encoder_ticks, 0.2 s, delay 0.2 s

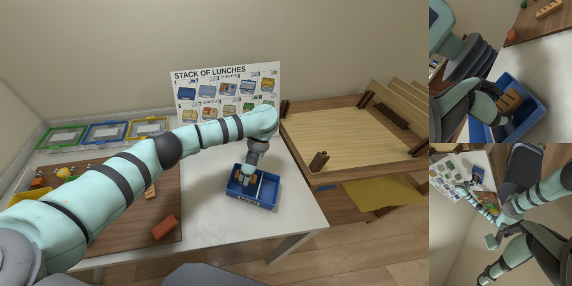R joints 142 135 -76 81 -60 152 -65, 139 -453 630, 38 83 41, -28 53 -80, 81, tips 13 -10 103, 18 89 104, 3 90 105. L joints 73 15 -60 60 141 -139 -74, 456 21 52, 10 -1 -100, 99 -10 10, 29, tips 13 -19 104, 20 -61 105, 6 -61 105. Torso joints 247. Base. Head 16 42. Camera 135 20 571, 63 21 -75, 28 -96 -4
3663,3585,1188,2969,1364,3772,1304,81,13,-10,103,18,89,104,3,90,105,2883,2217,1366,2732,3654,469,1203,29,13,-19,104,20,-61,105,6,-61,105,247,0,0,2048,2231,2522

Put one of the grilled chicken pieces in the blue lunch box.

3663,3585,1189,2969,1364,3772,1305,81,13,-10,103,18,89,104,3,90,105,2849,2185,1384,2684,3575,490,1148,15,14,-31,102,19,-56,104,5,-56,104,247,0,0,2048,2231,2522
